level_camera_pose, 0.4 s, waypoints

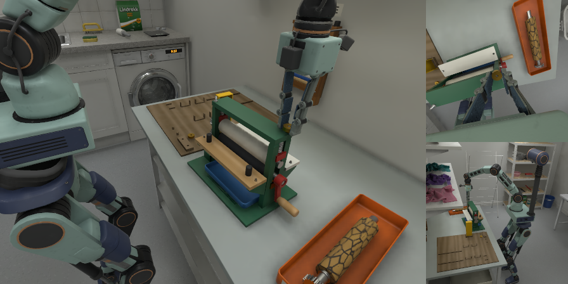R 177 257 462, -1 100 0, 52 0 -86, 25. Base. Camera 519, 1 56 83, 100 -1 0
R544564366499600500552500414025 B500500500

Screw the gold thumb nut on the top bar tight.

R544564366500600500470500405000
